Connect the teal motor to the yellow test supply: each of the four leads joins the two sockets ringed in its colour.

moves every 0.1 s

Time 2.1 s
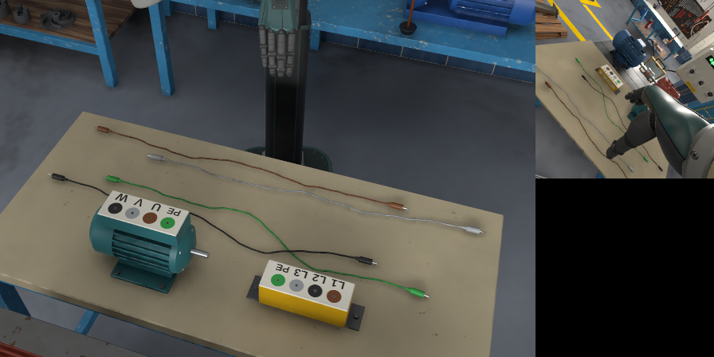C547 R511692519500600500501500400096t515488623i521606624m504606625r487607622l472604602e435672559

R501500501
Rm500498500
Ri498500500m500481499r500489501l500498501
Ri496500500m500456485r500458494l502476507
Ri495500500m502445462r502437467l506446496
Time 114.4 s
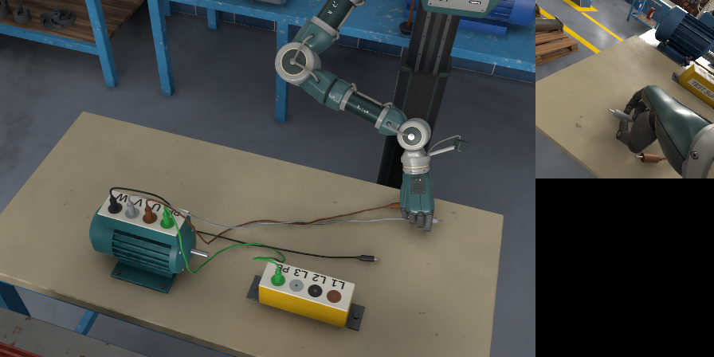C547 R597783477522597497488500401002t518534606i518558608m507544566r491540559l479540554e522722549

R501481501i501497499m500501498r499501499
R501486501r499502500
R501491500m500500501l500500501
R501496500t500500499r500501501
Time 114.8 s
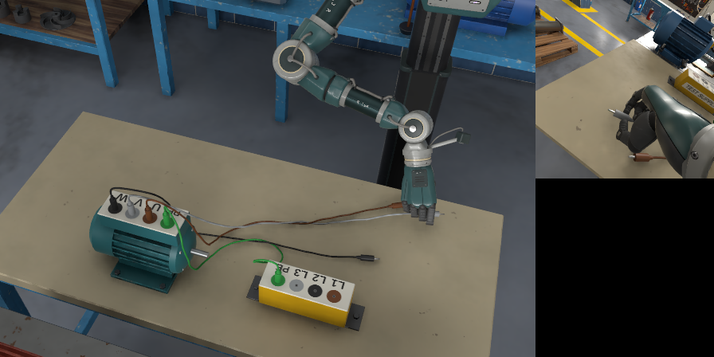C547 R597778477522597497488500401002t518534606i519559608m507544566r490542558l478541553e521720548

hold
hold
hold
hold
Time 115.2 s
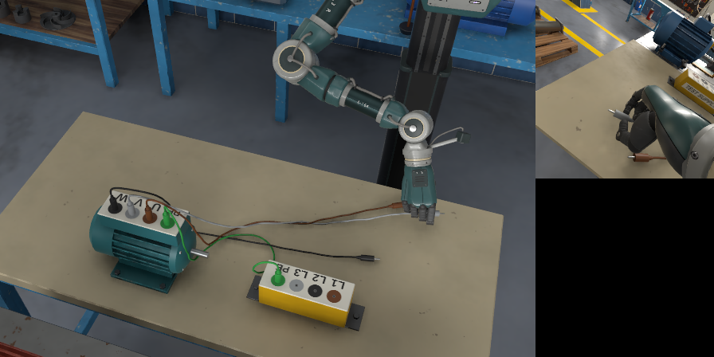C547 R597778477522597497488500401003t518533605i519558608m507544566r490542559l478541554e521720548

hold
R499498499500500502500
R496496497499499504500t500503499i500495497
R491492493498498507500t500505499i500494497m500500499r500501498l500500499e496490492
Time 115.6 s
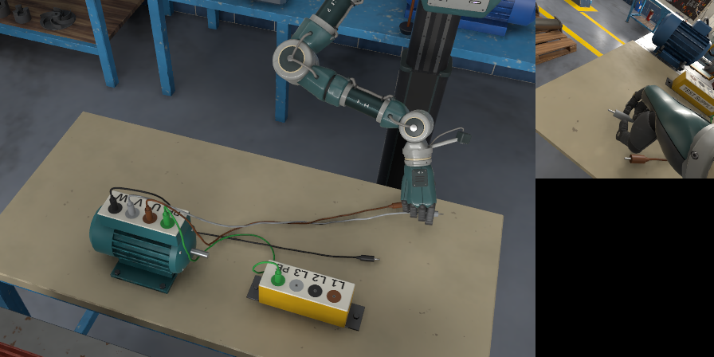C547 R595777476518598496489498401002t518533606i518558608m507544566r490542559l478541554e520720547

R485489490497496510500t500506498i501493496m500501498l500501498
R480485485497495514500i501493497r500501498
R477483483496495517500m500501498r500501498
R476482482495494518500l500500499
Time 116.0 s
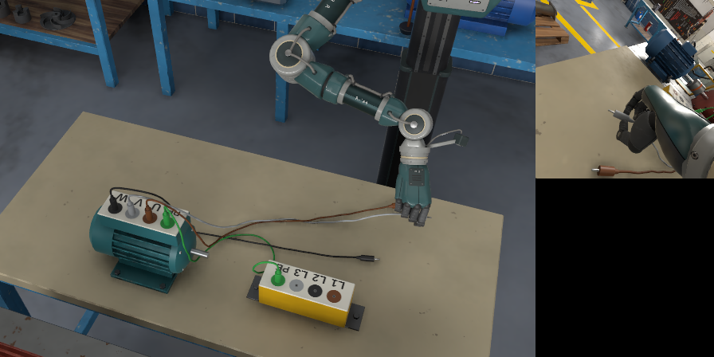C547 R586771469498600492497492400002t517534606i518557608m507545564r490543556l478542552e518714543

R476482482495494518500
R475482482496494518500
R475482482496494518500e495481489
R475483482495494518500e494481490
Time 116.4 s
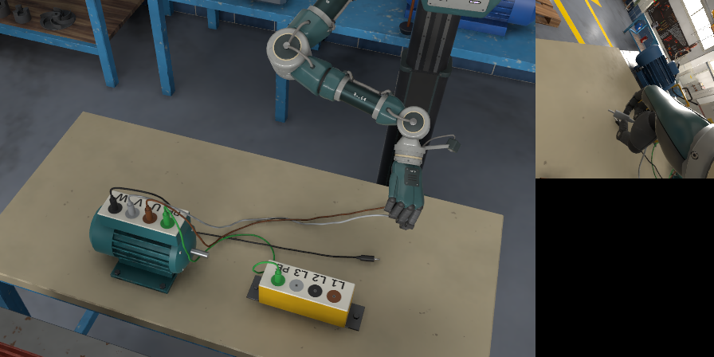C547 R574763461473595484509486401002t517534606i518557608m507545563r490543556l478542551e516707538

R475482482495494518500
R475483482495494518500
R475483482495494518500
R475483482495494518500
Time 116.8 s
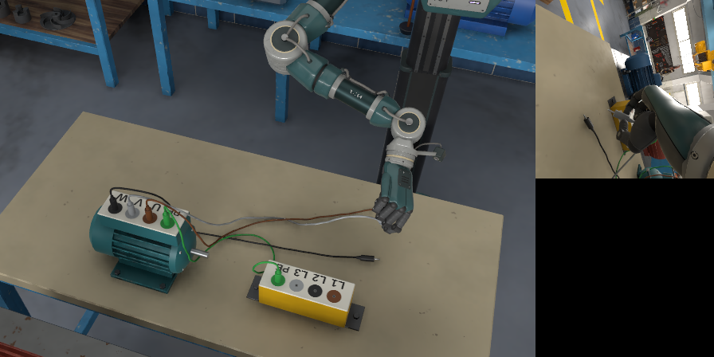C547 R563757453454585476520483403002t517534606i518557608m507545563r490543556l478542551e514700535

R475483482496494518500
R473485482496494518500
R472486481495494518500
R471490480495494518500t501507496e496489498
